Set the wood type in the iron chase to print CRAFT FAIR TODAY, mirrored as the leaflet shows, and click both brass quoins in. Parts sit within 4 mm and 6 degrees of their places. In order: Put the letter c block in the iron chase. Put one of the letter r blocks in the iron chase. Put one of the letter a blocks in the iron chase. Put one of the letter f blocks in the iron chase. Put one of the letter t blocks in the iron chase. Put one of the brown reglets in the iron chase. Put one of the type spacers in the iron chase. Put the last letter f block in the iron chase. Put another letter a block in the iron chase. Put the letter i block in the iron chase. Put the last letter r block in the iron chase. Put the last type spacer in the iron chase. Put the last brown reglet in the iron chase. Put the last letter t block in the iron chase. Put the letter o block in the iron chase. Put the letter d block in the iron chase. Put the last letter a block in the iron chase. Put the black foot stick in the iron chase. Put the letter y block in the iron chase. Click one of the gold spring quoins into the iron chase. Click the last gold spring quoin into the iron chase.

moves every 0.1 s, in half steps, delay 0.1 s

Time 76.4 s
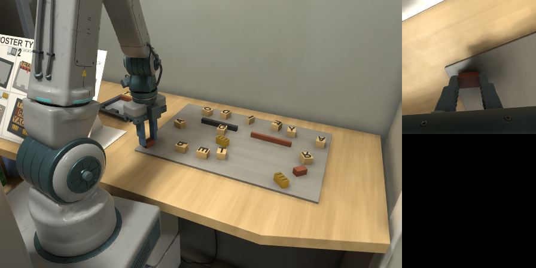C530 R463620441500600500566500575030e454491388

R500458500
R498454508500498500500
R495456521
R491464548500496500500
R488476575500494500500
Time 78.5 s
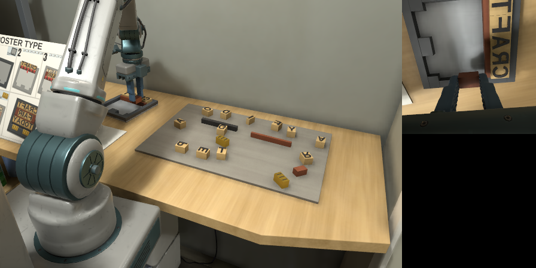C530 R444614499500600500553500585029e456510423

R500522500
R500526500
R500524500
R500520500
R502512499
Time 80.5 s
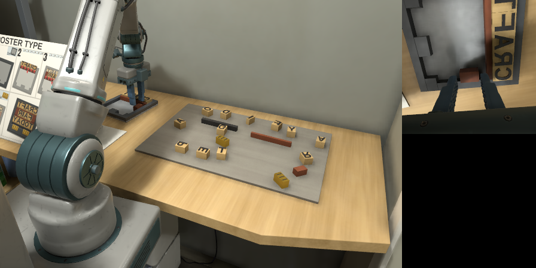C530 R445616499500600500553500585035e456511424

R541468487
R565478481500502500500
R591488475
R605496472500504500500
R615500469
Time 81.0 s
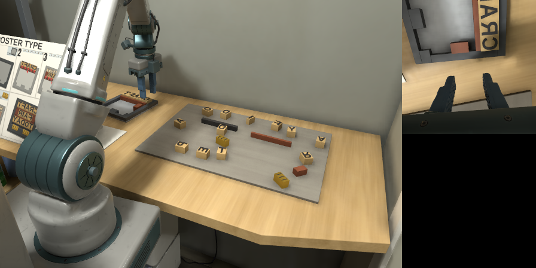C530 R458608495500600500554500584039e461507418

R618500467
R618500467500502500500
R618500467500504500500
R619500468e553510481
R619500468499504498500
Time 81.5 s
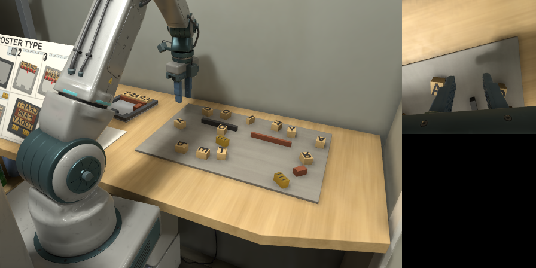C530 R488608487500600500556500583039e472506411

R618500467
R616500468500504500500
R617502469
R619504468500504500500
R619506468
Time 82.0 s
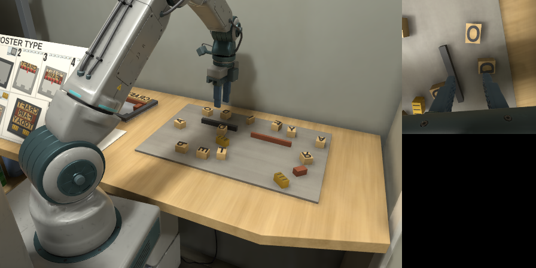C530 R519609479500600500558500581039e486511407

R618508467
R615512469500502500500
R607512471500504500500
R587512476
R565510481
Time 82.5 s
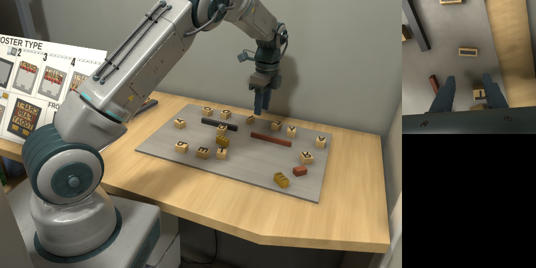C530 R550611472499600500561500580039e499521406

R540508490
R520504494
R506502499499502498500
hold
hold
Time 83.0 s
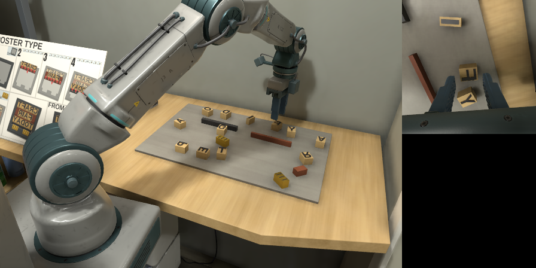C530 R560613469500600500561500579039e504526406

hold
R501508497500498500500
R501518497500496500500
R502526499500496500500
R500526500
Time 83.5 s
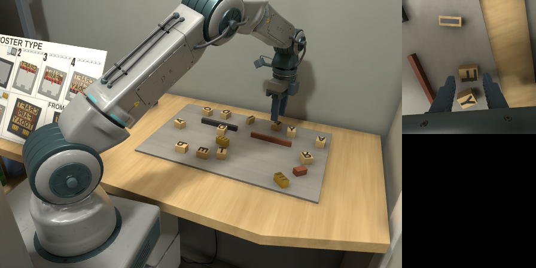C530 R560615469500600500561500580039e505526406

R500522500500498500500
R500514500
R500508500
hold
R500500500
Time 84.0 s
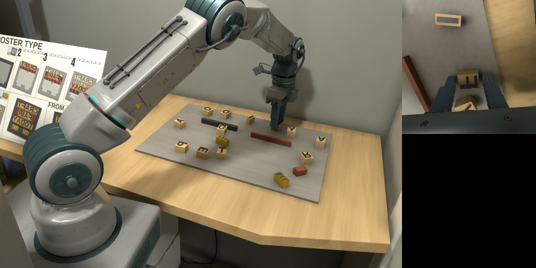C530 R560620469500600500559500581039e506528406

R500500500500500500495
hold
hold
R500500500
R500500500500500500491
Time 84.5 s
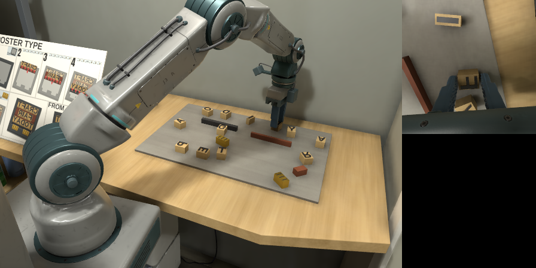C530 R560620469500600500559500580034e506528407

hold
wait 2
R500492500
R500484500
R500470500
R498460501
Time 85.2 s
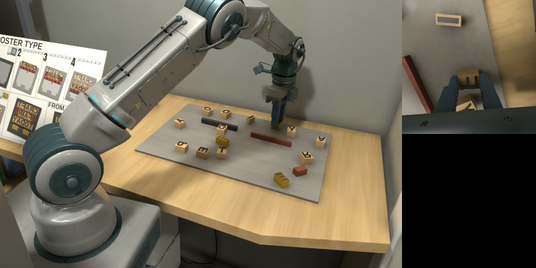C530 R560618469500600500559500580030e505528406

R492456502
R480458506
R456466512
R432476520
R407488529500498500500
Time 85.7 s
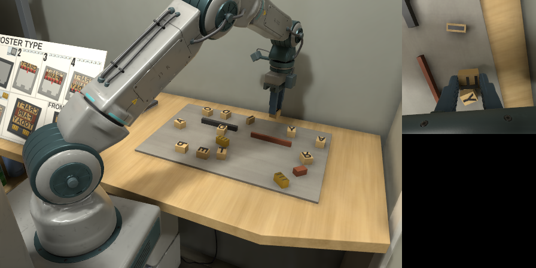C530 R556608470500600500559500581030e501522405

R392498535
R381500536500498500500
R377500538500498500500
R377500538
R377500538501498502500
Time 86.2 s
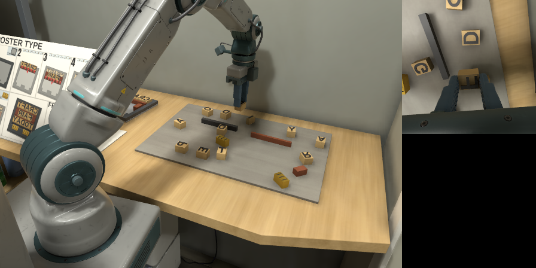C530 R527607478501600500558500581030e488512407

R377500538501496502500
R377500536
R377500538
R377500538500498500500
R377502538
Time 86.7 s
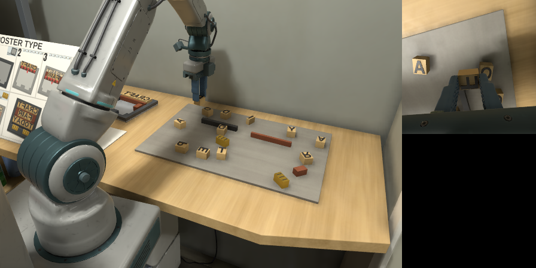C530 R495607488500600500556500583030e475508411

R377504538500496500500
R377508538
R379512537
R384516537501498502500
R390516536
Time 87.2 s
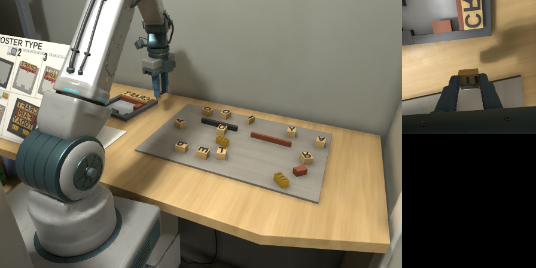C530 R463609497500600500555500584030e463508419

R409516530500498500500
R432514520500498500500
R459510513
R480506506
R494502501
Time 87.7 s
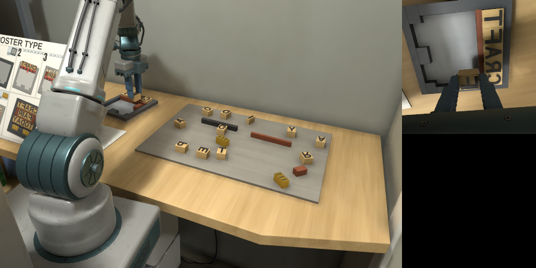C530 R442612503500600500553500585030e454512426

hold
R500500500
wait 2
R500506500
R500514500
R500522500
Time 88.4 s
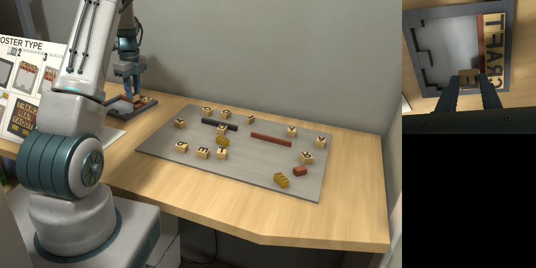C530 R441614504500600500553500585030e454513427

R500524500
R501524497
R502520499
R500512500
R500506500
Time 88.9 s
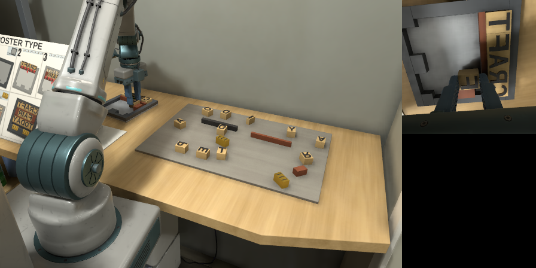C530 R441619504500600500553500585030e454515429

R502502499
R505500497
R504500498
hold
hold
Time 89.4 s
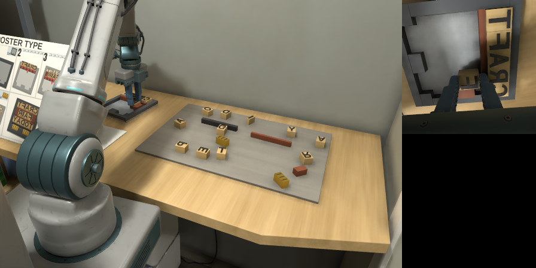C530 R441620503500600500553500585030e454515429

R500500500500500500510
R500500500500500500504
hold
hold
R500496500
R500490500
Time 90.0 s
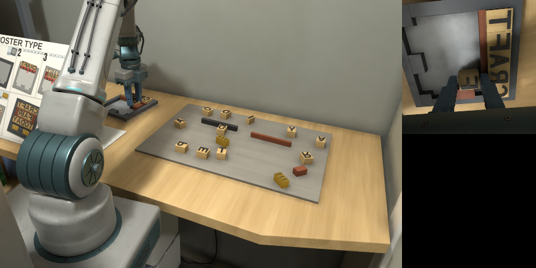C530 R441620503500600500553500585034e454515429

R500482500
R500472500
R503464496500502500506
R506460494500506500500
R514466488500518500500
